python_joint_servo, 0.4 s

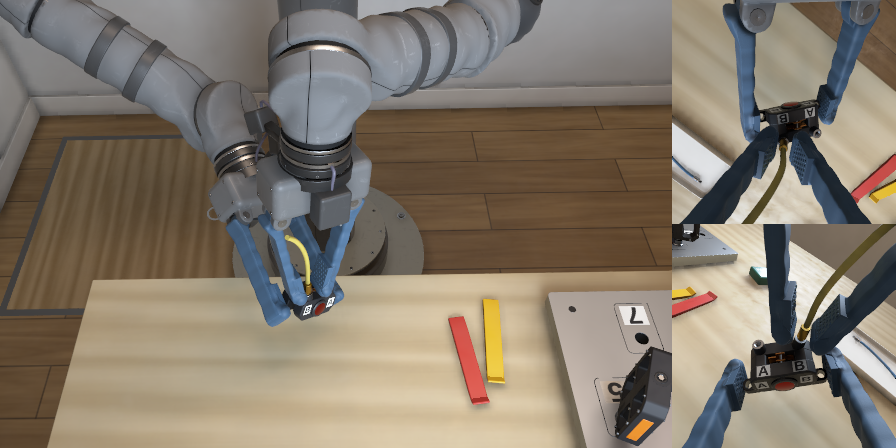R joints 81 21 -119 93 1 -49 93, 677 42 78, 80 47 -37, 60 -62 51, 72. L joints 63 5 -44 65 84 -125 113, 686 51 127, 20 -7 -98, -50 85 -16, 13. Camera 1055 113 698, -62 -5 -78, -6 100 -2
right.servo_j([1.422, 0.358, -2.077, 1.616, 0.013, -0.861, 1.619])
right.gripper.move(0.072)
left.servo_j([1.104, 0.091, -0.774, 1.134, 1.462, -2.174, 1.974])
left.gripper.move(0.013)

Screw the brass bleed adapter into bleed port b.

right.gripper.move(0.062)
left.gripper.move(0.000)
